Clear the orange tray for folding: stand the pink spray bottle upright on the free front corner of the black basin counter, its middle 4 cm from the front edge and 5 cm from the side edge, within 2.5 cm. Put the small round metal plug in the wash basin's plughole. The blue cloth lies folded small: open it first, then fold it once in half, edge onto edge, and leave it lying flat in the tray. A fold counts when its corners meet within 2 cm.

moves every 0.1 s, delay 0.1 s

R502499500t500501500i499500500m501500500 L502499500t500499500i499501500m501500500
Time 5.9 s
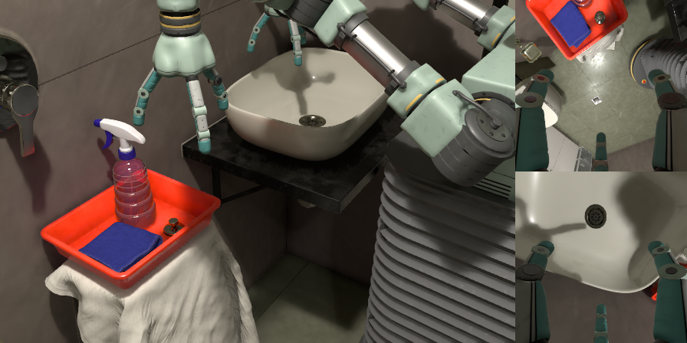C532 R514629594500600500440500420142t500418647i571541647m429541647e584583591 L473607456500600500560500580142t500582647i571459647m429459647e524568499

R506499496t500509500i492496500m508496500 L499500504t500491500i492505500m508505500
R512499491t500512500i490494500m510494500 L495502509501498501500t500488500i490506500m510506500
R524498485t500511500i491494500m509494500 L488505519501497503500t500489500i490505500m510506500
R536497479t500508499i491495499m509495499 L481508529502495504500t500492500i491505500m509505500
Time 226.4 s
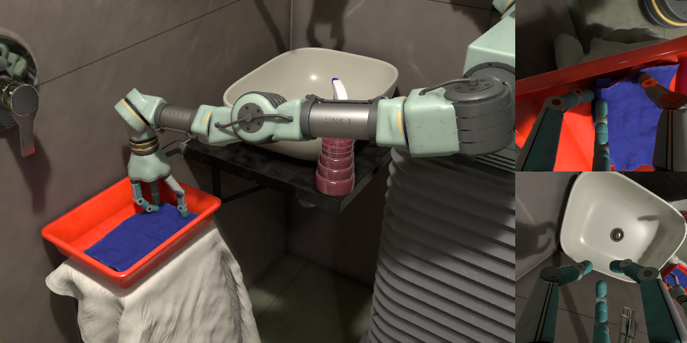C532 R538594616500600500440500420030t500477647i520512647m480512647e604556600 L442691513506600499594494467048t500572648i518489646m497499644e503620485

Lt500509498
Lt500508498
Lt500507498
hold
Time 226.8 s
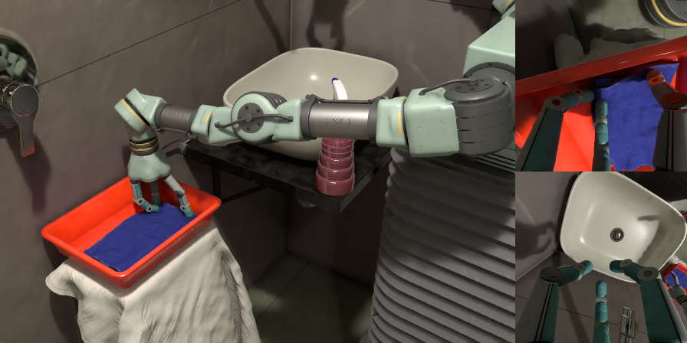C532 R538594616500600500440500420030t500477647i520512647m480512647e604556600 L442691513506600499594494467055t500582646i518489646m497499644e503620485

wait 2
Li510495500
Li512493500
Li512493500
Li513492500
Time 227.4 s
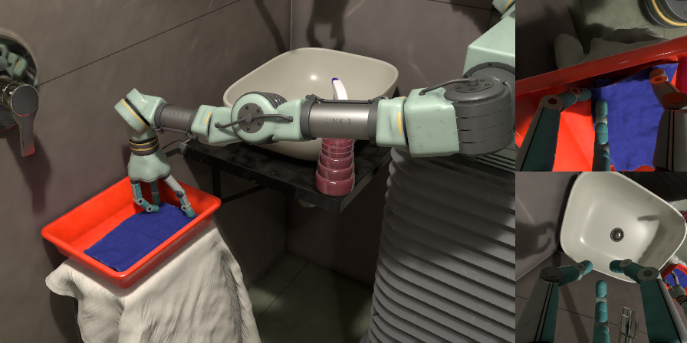C532 R538594616500600500440500420030t500477647i520512647m480512647e604556600 L442691513506600499594494467062t500583646i526485647m497499644e503620485

Li509495500
hold
hold
hold
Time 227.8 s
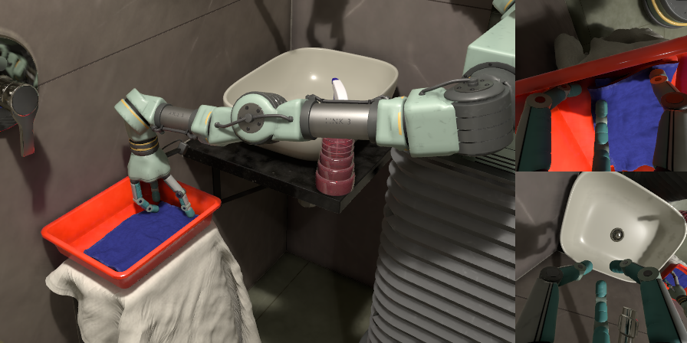C532 R538594616500600500440500420030t500477647i520512647m480512647e604556600 L442691513506600499594494467070t500583646i537479647m497499644e503620485

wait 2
L504498498501500501500e500515493
L503497496501500502500e501527486
L501498493e501522486
L499498491500500502500e500508493
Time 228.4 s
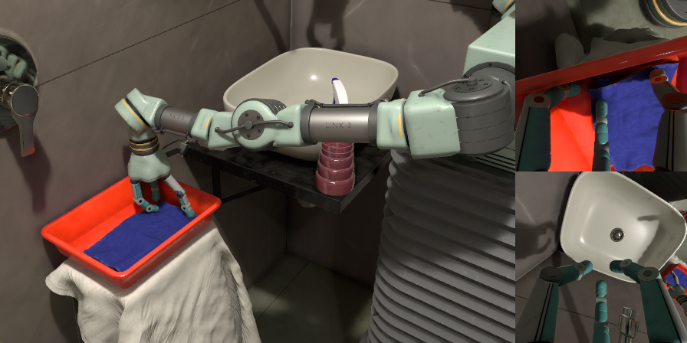C532 R538594616500600500440500420030t500477647i520512647m480511647e604556600 L442691513505600499594495467070t500583646i537479647m497499644e503627482

L498497490e498495498
L498497491
L500498493
hold
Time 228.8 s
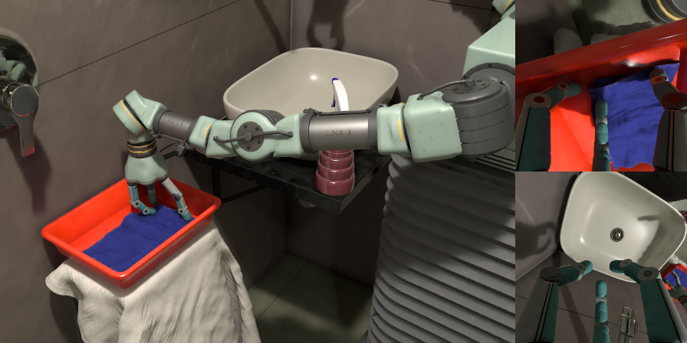C532 R538594616500600500440500420030t500477647i520512647m480512647e604556600 L440691510504600499594496467070t500583646i537479647m497499644e502625481

hold
hold
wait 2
L505492498501500500500
L506486497
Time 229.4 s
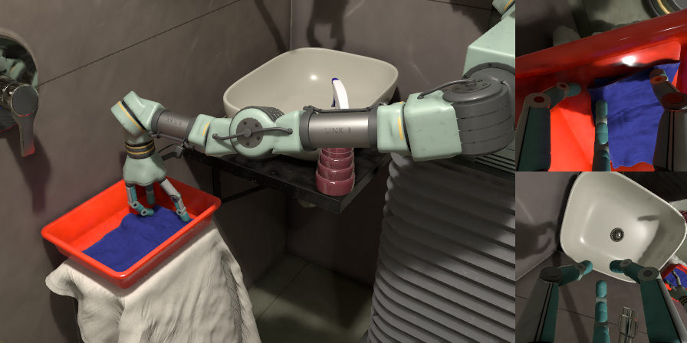C532 R538594616500600500440500420030t500477647i520512647m480512647e604556600 L440691510504600499594496467070t500583646i537479647m497499644e502626480

L510484494501496501500
L514484491501492502500m500499500
L518487487501487503500
L519489486501485504500
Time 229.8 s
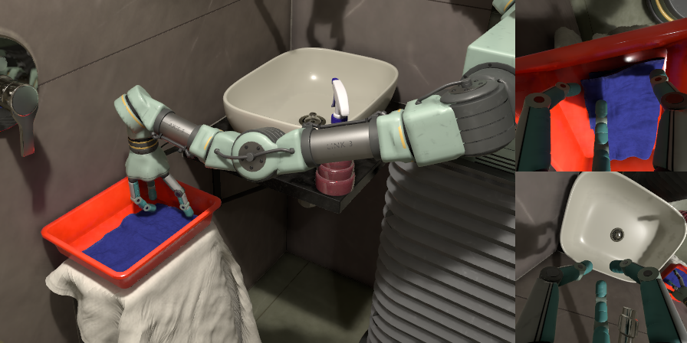C532 R538594616500600500440500420030t500477647i520512647m480512647e604556600 L443686508502600501597499474071t500583646i537479647m496498644e504637474

L516491487501487504500
L513493490501490503500
L508495494
hold
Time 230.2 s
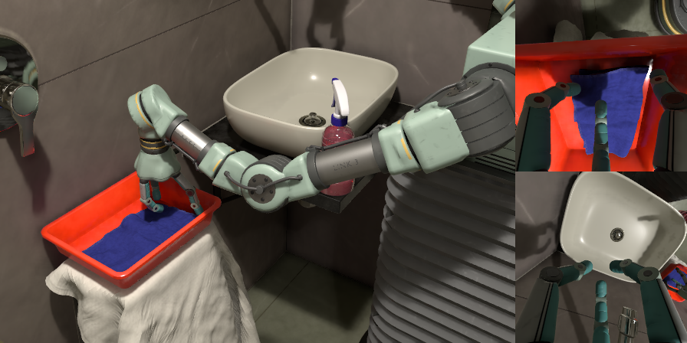C532 R538594616500600500440500420030t500477647i520512647m480512647e604556600 L447684504497600502599503487071t500583646i537479647m496498644e507646469

L503498499500499500500
hold
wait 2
Lt500486502i493504500m510506491
Lt500472506m511506491
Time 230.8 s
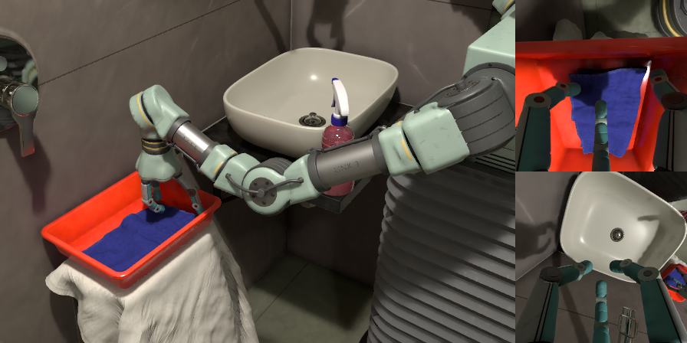C532 R538594616500600500440500420030t500477647i520512647m480512647e604556600 L447684504497600502599503488067t500580646i536479647m498499643e507647469

Lt500472505m510506491
Lt500475501i497502500m506504492
Lt500483498m504503493
Lt500486496m503502493
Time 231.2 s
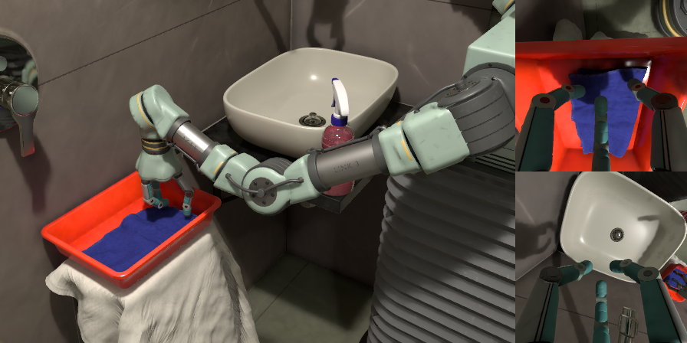C532 R538594616500600500440500420030t500477647i520512647m480512647e604556600 L447684504497600502599503488045t500547650i530483647m509505631e507647469

Lt500491497m503502493
Lm503501493
Lm502501494
hold
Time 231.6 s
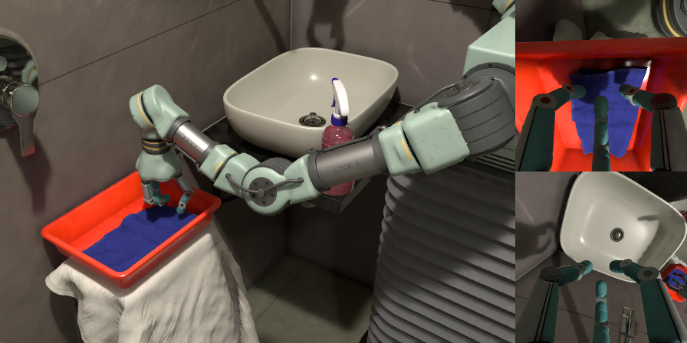C532 R538594616500600500440500420030t500477647i520512647m480511647e604556600 L447684504497600502599503488042t500538647i530483647m513507622e507647469

hold
L502499503499504497500
L503501508498508495500
L505503512499511493500t500499499
L506505512500511494500t500497498
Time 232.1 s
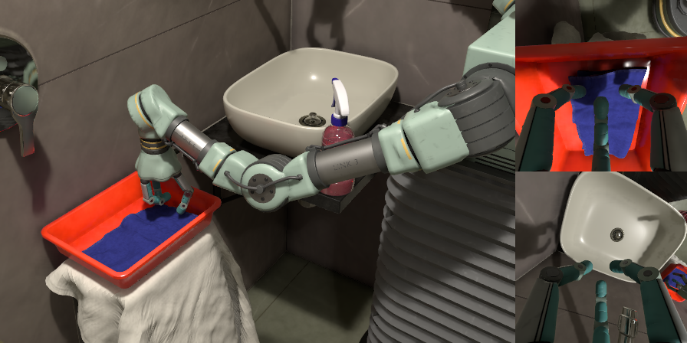C532 R538594616500600500440500420030t500477647i520512647m480512647e604556600 L448685506501600501598499482042t500538647i530483647m513507621e506643472

L507506510500507495500t500496498
L506507507499504496500t500496498
L505507504498501496500t500496498
L503507501497500497500t500496497
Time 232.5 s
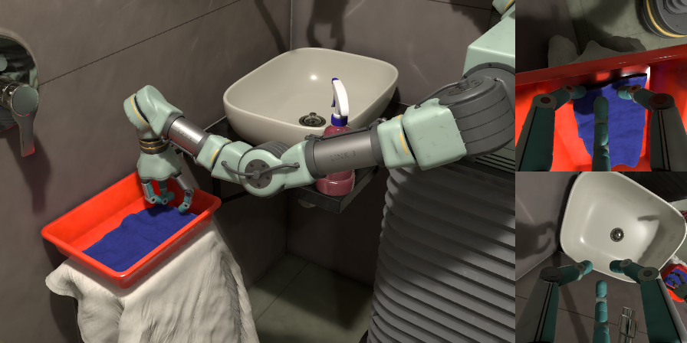C532 R538594616500600500440500420030t500477647i520512647m480512647e604556600 L449688510508600500596492474039t500534644i530483647m513507621e505639476

L502505499
L501501498t500497497
L501499497
L501498496500500500500
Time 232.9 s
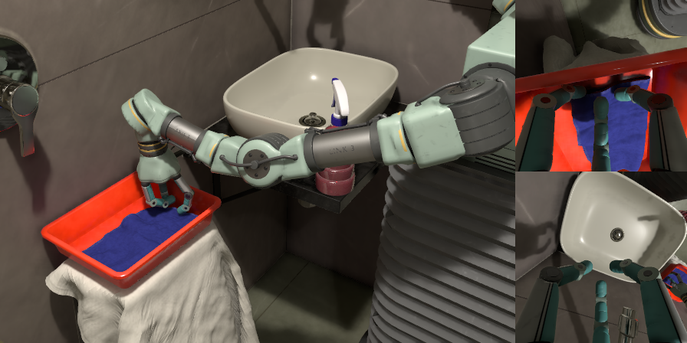C532 R538594616500600500440500420030t500477647i520512647m480512647e604556600 L449690510510599497596489475036t500529641i530483647m513507621e505637477

L501498496t500499499
hold
hold
hold
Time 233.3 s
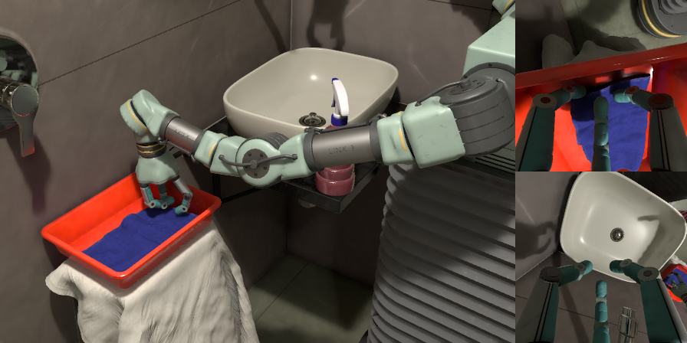C532 R538594616500600500440500420030t500477647i520512647m480512647e604556600 L448690509510599497596489475035t500528640i530483647m513507621e505637477

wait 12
L504497499
hold
L503498499
hold
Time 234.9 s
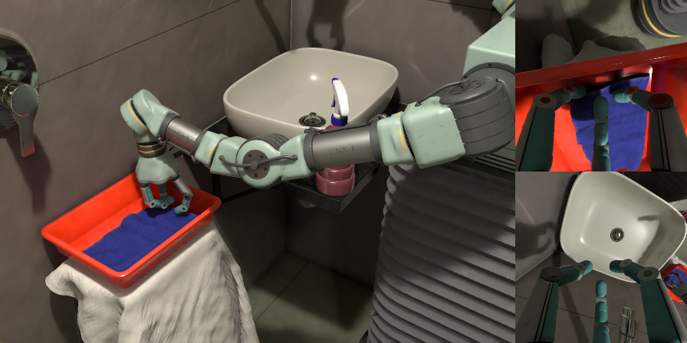C532 R538594616500600500440500420030t500477647i520512647m480512647e604556600 L449690509510599497596489475035t500528640i530483647m513507621e505638477

hold
hold
Lt500506501
hold
hold
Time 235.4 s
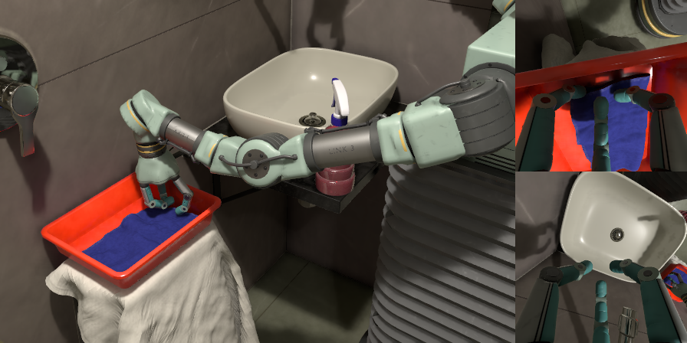C532 R538594616500600500440500420030t500477647i520512647m480512647e604556600 L449690509510599497596489475038t500532640i530483647m513507621e505637477

hold
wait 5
L503496499
L503494499
L505495500503500503500
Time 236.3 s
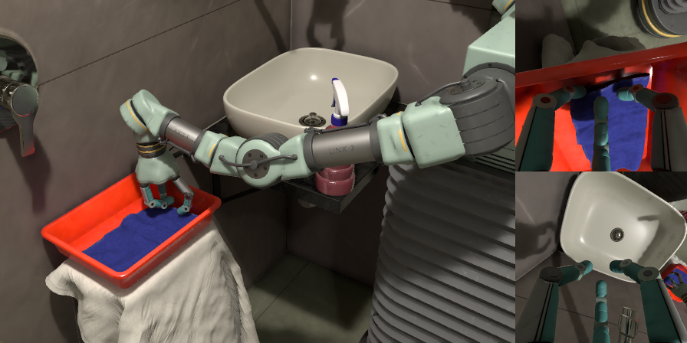C532 R538594616500600500440500420030t500477647i520512647m480512647e604556600 L449689509510599497596489475039t500534641i530483647m513507621e505637477

L507498500506500505500
L507502499507500507500
L505503498507500506500
L503503499
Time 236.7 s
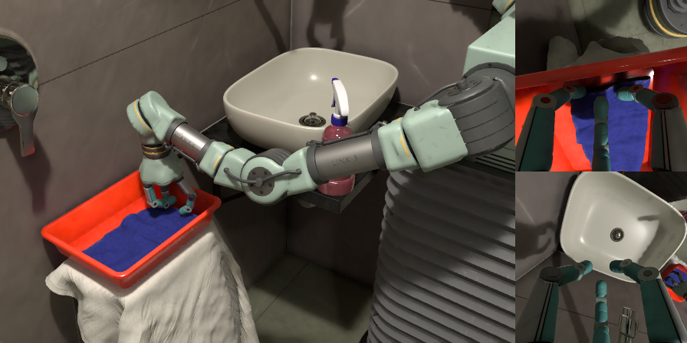C532 R538594616500600500440500420030t500477647i520512647m480512647e604556600 L450690509503600504597498474039t500534641i530483647m513507621e507646472

L502503500
L502501500
hold
L501498500
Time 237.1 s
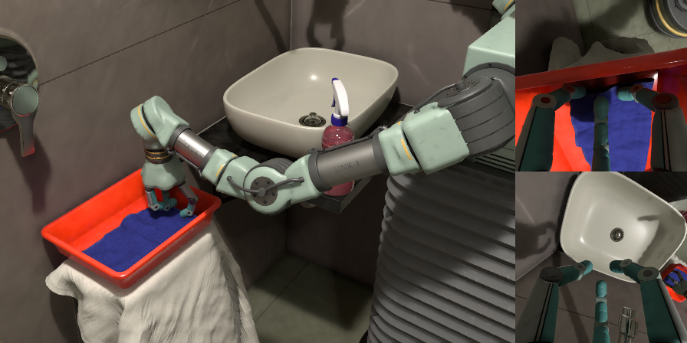C532 R538594616500600500440500420030t500477647i520512647m480512647e604556600 L450691509502600506597499474039t500534641i530483647m513507621e508647470

L500498501
L499498502
L499498502
L499498502
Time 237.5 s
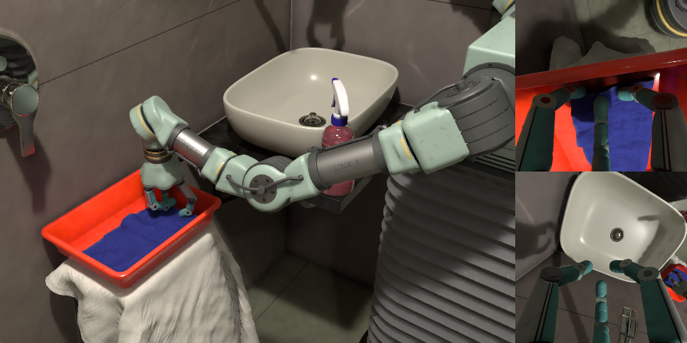C532 R538594616500600500440500420030t500477647i520512647m480512647e604556600 L449691510502600506597499474039t500534641i530483647m513507621e507646471

L499498502
L499498501
hold
hold
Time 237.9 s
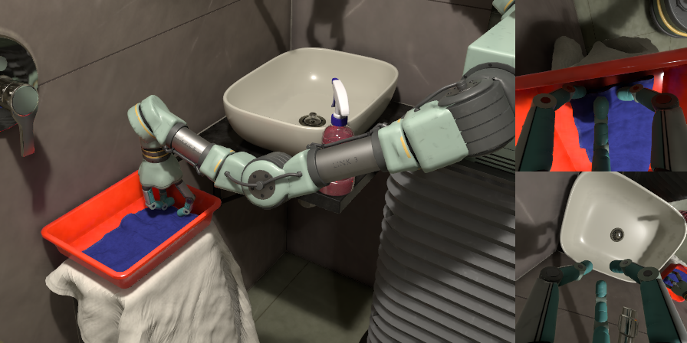C532 R538594616500600500440500420030t500477647i520512647m480512647e604556600 L448691510502600506597499474039t500534641i530483647m513507621e507645472

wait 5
L502499500
hold
hold
hold
hold
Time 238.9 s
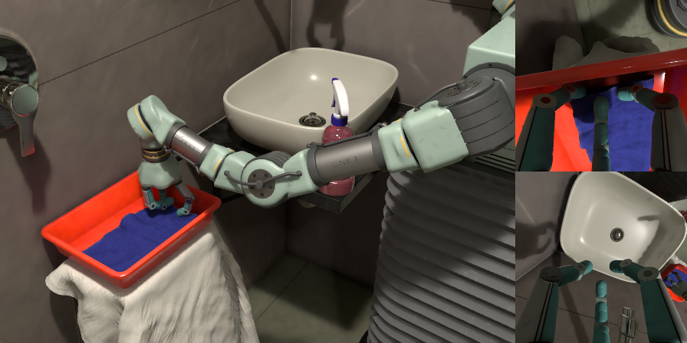C532 R538594616500600500440500420030t500477647i520512647m480512647e604556600 L448691510502600506597499474039t500534641i530483647m513507621e507645472

L502498499
hold
hold
hold
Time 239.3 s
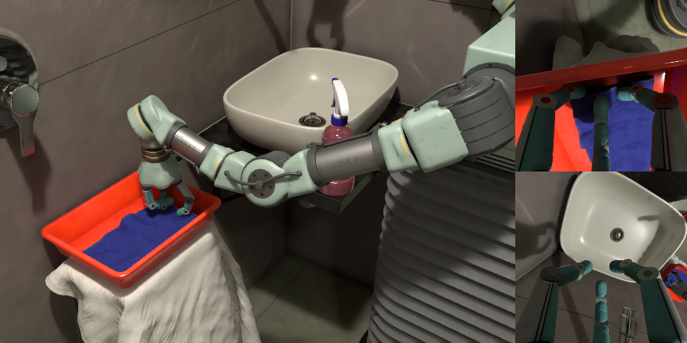C532 R538594616500600500440500420030t500477647i520512647m480512647e604556600 L448691510502600506597499474039t500534641i530483647m513507621e507645472

hold
hold
hold
hold
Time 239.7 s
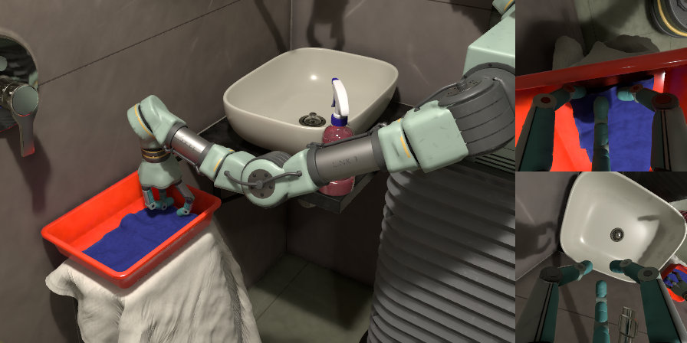C532 R538594616500600500440500420030t500477647i520512647m480512647e604556600 L448691510502600506597499474039t500534641i530483647m513507621e507645472

hold
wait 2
Lt500521503
hold
hold
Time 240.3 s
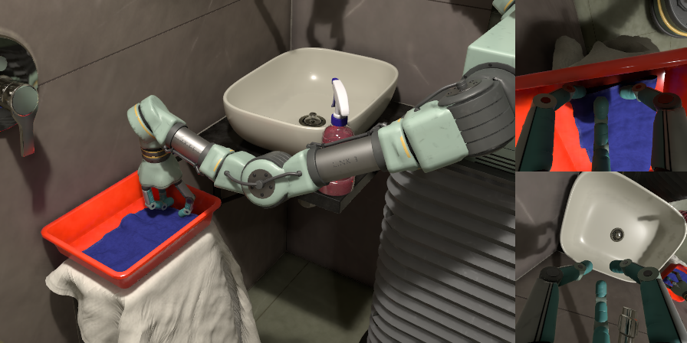C532 R538594616500600500440500420030t500477647i520512647m480512647e604556600 L448691510502600506597499474049t500548643i530483647m513507621e507645472

Lt500508501
Lt500503501
Lt500501500
hold
Lt500499499
hold
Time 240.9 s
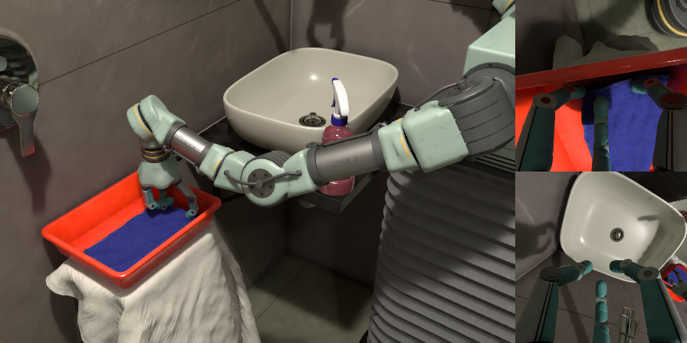C532 R538594616500600500440500420030t500477647i520512647m480512647e604556600 L448691510502600506597499474052t500554643i530483647m513507621e507645472

hold
L500498501
L499498502t500499500
L498498503
L497498503500500501500
L497498503
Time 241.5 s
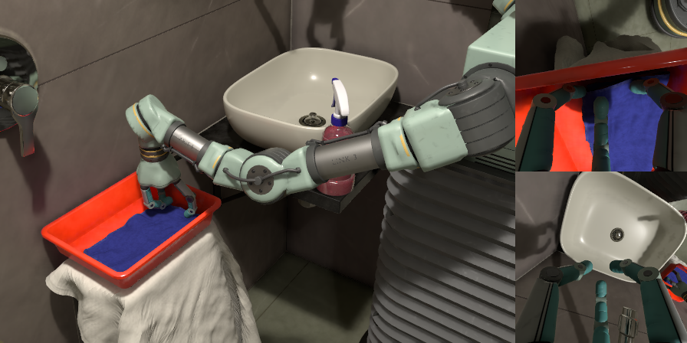C532 R538594616500600500440500420030t500477647i520512647m480512647e604556600 L446691511502600506597499474052t500554643i530483647m513507621e506643473

L497498502
L499497501
L500495501
L501491501
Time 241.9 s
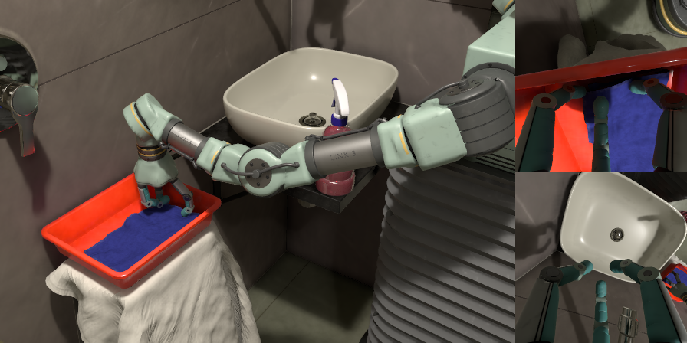C532 R538594616500600500440500420030t500477647i520512647m480512647e604556600 L445691512502600506597500474052t500553643i530483647m513507621e505641474

L500487500
L496483498
L491481495
L486481493
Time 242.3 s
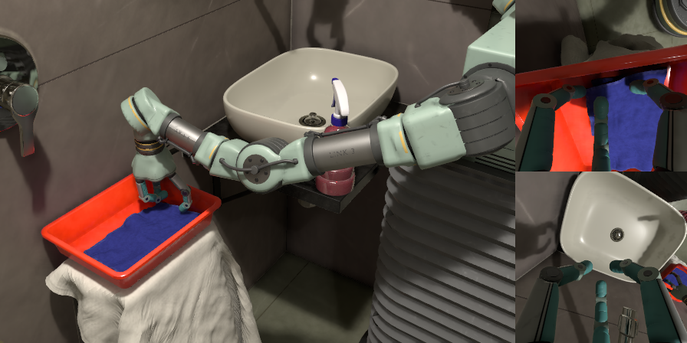C532 R538594616500600500440500420030t500477647i520512647m480512647e604556600 L443687512502600506597500474052t500553643i530483647m513507621e504637475

L484484493
L489489495
hold
hold
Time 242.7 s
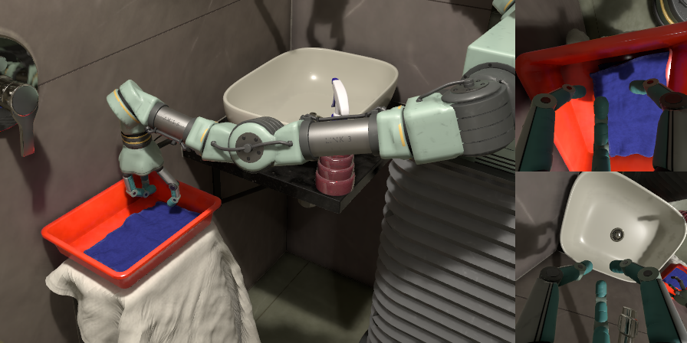C532 R538594616500600500440500420030t500477647i520512647m480512647e604556600 L438683510502600506597500474052t500553643i530483647m513507621e501628477

hold
hold
L503498499
hold
Lt500497499
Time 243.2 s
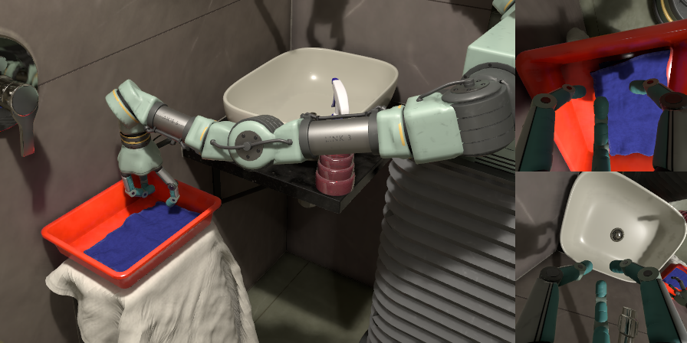C532 R538594616500600500440500420030t500477647i520512647m480512647e604556600 L438683510502600506597500474052t500553643i530483647m513507621e501628477

Lt500479499
Lt500471498
Lt500473496
Lt500484496
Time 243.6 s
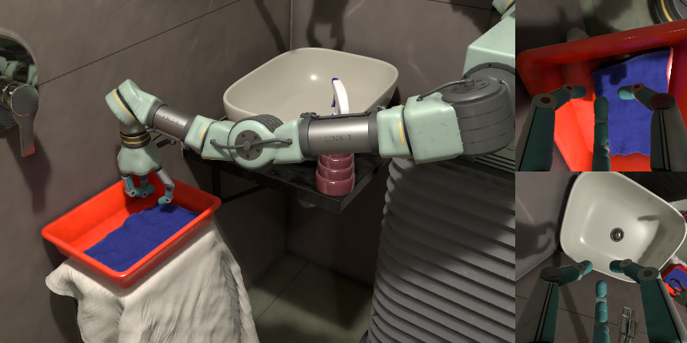C532 R538594616500600500440500420030t500477647i520512647m480512647e604556600 L438683510502600506597500474034t500526641i530483647m513507621e501628477

Lt500492497
hold
Lt500499500
Lt500501501
hold
Lt500501501
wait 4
L504497499
hold
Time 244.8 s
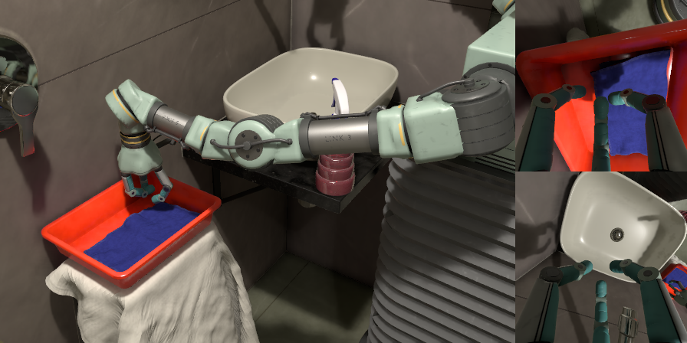C532 R538594616500600500440500420030t500477647i520512647m480512647e604556600 L438683510502600506597500474030t500520639i530483647m513507621e501628477

hold
hold
Lt500505501i505497500
hold
hold
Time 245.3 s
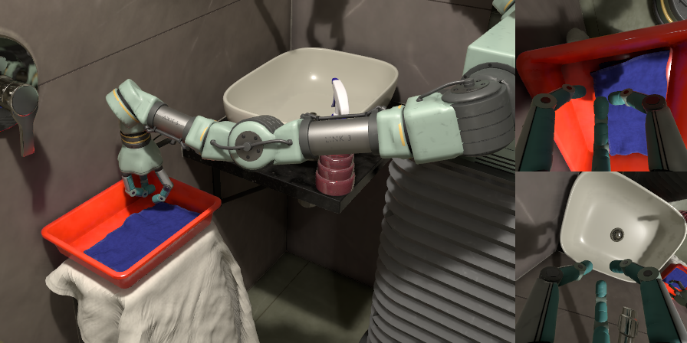C532 R538594616500600500440500420030t500477647i520512647m480512647e604556600 L438683510502600506597500474033t500522640i532482647m513507621e501628477

L504498499
hold
hold
hold
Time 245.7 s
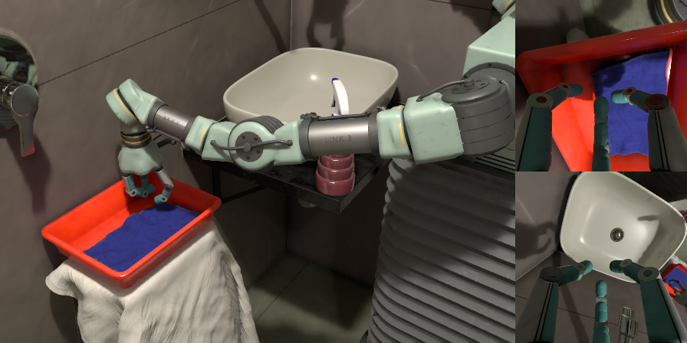C532 R538594616500600500440500420030t500477647i520512647m480512647e604556600 L438683510502600506597500474037t500525640i535480647m513507621e501629476

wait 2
L509501498502499498500
L516504497503498496500
L523508496504497493500
L527510495505496492500
